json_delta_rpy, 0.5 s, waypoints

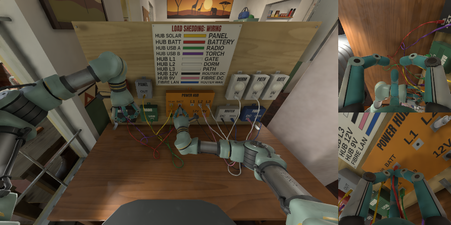R 686 -66 212, 99 2 16, 16 -17 -97, 1, tips 0 -10 145, 7 3 145, -7 4 144. L 530 200 268, 0 0 -100, 86 51 0, 26, tips 0 21 133, 18 -10 132, -19 -11 132. Base. Head 0 36. Camera 113 1 607, 81 0 -59, 0 -100 0

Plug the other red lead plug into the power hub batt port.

{"right": {"position": {"x": 14.0, "y": -2.0, "z": 0.0}, "rotation": {"roll": -0.1, "pitch": 0.5, "yaw": 0.7}, "grip": 0.00, "thumb": {"thumb_x": 0.0, "thumb_y": 12.2, "thumb_z": -6.7}, "index": {"index_x": -16.9, "index_y": -9.8, "index_z": -12.0}, "middle": {"middle_x": 16.1, "middle_y": -8.7, "middle_z": -10.9}}, "left": {"position": {"x": 0.1, "y": 0.0, "z": 0.6}, "thumb": {"thumb_x": 0.0, "thumb_y": -0.1, "thumb_z": 0.0}, "index": {"index_x": -0.3, "index_y": -0.2, "index_z": 0.1}, "middle": {"middle_x": -0.7, "middle_y": -0.2, "middle_z": -0.5}}, "base": {"forward": 0.4, "left": -0.6, "turn_left": 0.0}}
